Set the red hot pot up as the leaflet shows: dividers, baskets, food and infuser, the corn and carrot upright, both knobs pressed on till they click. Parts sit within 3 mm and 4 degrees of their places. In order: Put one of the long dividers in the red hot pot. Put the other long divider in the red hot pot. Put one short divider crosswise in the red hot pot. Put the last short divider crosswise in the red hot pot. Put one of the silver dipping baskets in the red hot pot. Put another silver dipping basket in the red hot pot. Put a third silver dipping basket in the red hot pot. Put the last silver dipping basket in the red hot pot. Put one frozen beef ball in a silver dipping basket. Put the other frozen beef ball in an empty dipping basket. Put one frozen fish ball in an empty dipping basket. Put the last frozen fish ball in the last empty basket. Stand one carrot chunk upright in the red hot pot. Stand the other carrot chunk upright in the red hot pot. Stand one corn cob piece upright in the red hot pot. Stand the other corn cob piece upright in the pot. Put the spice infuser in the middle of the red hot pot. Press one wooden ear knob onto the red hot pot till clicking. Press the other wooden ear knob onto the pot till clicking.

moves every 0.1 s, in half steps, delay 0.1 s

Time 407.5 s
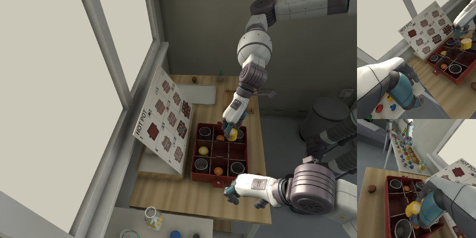C548 R543697402497600498425496434024t522527653i523588654m509554584e596629533 L540678320500600500591500459044t521474653i530410655m506410654e666639262

R529502438
R514500466
hold
hold
hold
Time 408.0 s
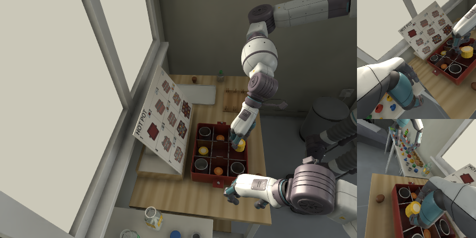C548 R548697391497600498425496434024t522527653i523588654m509554584e592633522 L540678320500600500591500459044t521474653i530410655m506410654e666639262

R500512502
R498526500
R498542500
R498548500e507524493
R500556502e509526493
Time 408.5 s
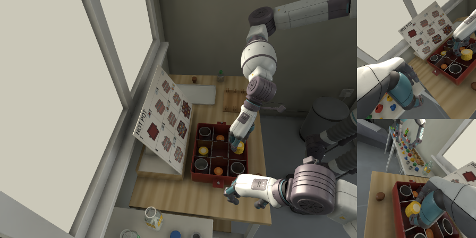C548 R548703391497600498425496434024t522527653i523588654m509554584e593636522 L540678320500600500591500459044t521474653i530410655m506410654e666639262

R500554500e509528493
R502544500e509526495
R502532500t501503499i500497500m500501499e507520495
R500516500500502502500t500501500i500499500m500500499e505508497
R500508500t500499500i500500499m500499500e502504498
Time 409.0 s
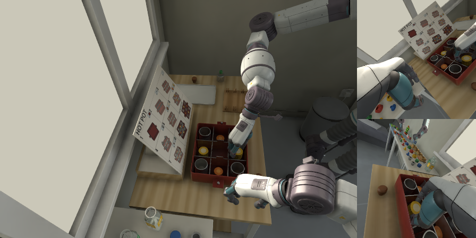C548 R547715391497600498425496434024t522527653i522589655m509555583e595642521 L540678320500600500591500459044t521474653i530410655m506410654e666639262

Ri500500499m500499501e500504498
Rt501499500i500501500
Rt501498500
Rt502496500i500502500
R502500498500500500500
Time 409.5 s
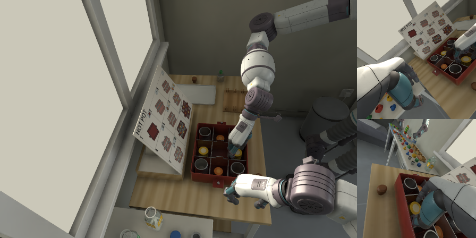C548 R547715391496600498425496434025t521527653i522590654m509554584e595643521 L540678320500600500591500459044t521474653i530410655m506410654e666639262

Rt502495500i500501500
hold
R504500501t502495500i500499500
R504494501t503495501
R504470501t503494501
R504444501t502500500m500501509
